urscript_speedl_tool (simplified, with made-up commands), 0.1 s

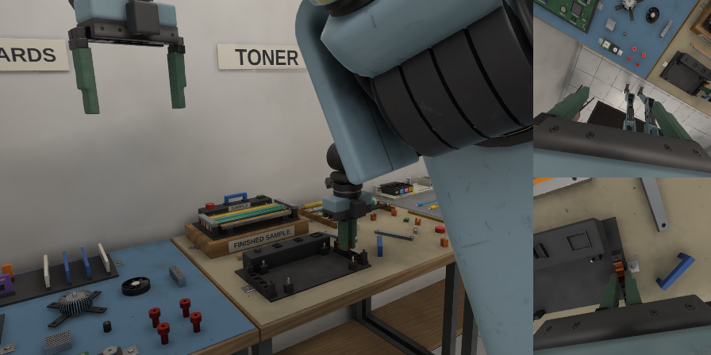R 175 348 844, 0 100 1, 86 0 51, 11. L -166 -2 500, 0 100 0, 69 0 73, 110. Base. Camera 384, -1 21 98, 100 5 0

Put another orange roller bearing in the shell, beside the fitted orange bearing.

right: speedl(in_tool([0.000, -0.001, 0.036, 0.00, 0.00, 0.00]), a=5)
right: rq_move(254)
left: speedl(in_tool([0.000, 0.000, 0.000, 0.00, 0.00, 0.00]), a=5)
left: rq_move(0)
set_base([0.000, 0.000, 0.00])
